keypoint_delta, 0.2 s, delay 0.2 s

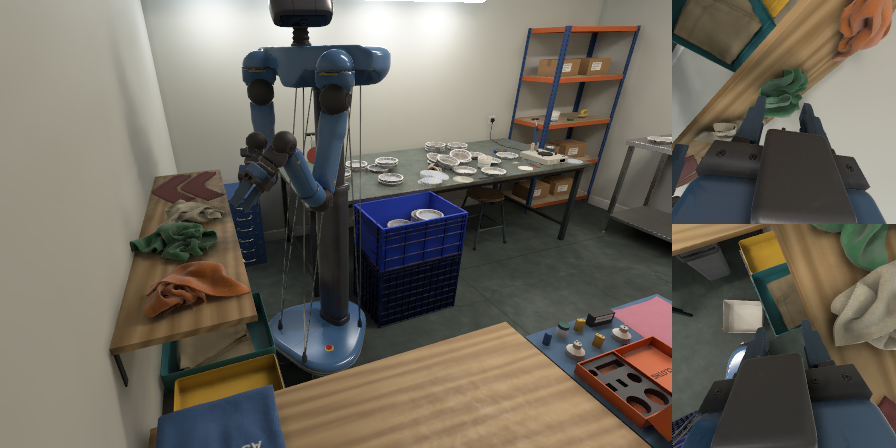R -323 495 1230, -10 81 -58, -97 -20 -11, 49. L -293 421 1020, -60 72 -35, -28 -60 -75, 50. Base. Camera 1676, -1 44 90, 100 2 0

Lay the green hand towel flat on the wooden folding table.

R500500500 L470499493516510491488493508 B500500500
